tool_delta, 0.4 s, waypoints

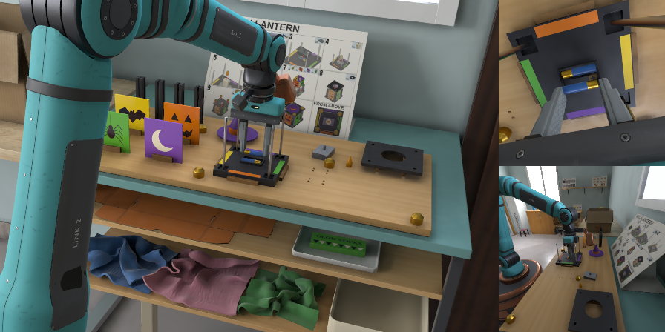R 48 542 1201, 0 100 0, -96 0 28, 43. Camera 607, 3 44 90, 100 -7 0

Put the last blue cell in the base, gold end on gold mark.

R500500507500500500494
